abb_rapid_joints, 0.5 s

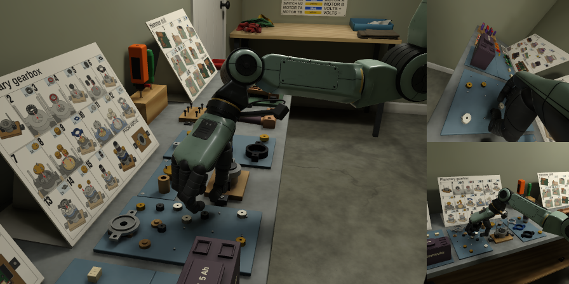R joints 6 13 85 29 -71 -49, 642 56 28, 4 4 -100, 76 65 6, 10, tips 22 35 129, 24 77 131, 8 52 89, -13 48 80. Torso joints 766. Camera 753 659 437, -19 -89 -42, -98 21 0
MoveAbsJ [5.6,13.3,85.4,29.5,-70.8,-48.7], vmax, fine, tool0;
g_MoveTo 10.0;
Set_thumb [22.3,35.4,128.9];
Set_index [23.6,76.6,130.9];
Set_middle [8.0,52.4,89.4];
Set_ring [-13.4,48.0,79.8];
Set_torso [765.9];

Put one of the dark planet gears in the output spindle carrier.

MoveAbsJ [5.7,13.7,81.5,30.2,-67.7,-50.6], vmax, fine, tool0;
g_MoveTo 9.8;
Set_thumb [22.4,35.5,128.9];
Set_index [23.6,76.5,130.8];
Set_middle [8.0,52.6,89.3];
Set_ring [-13.4,48.0,79.1];
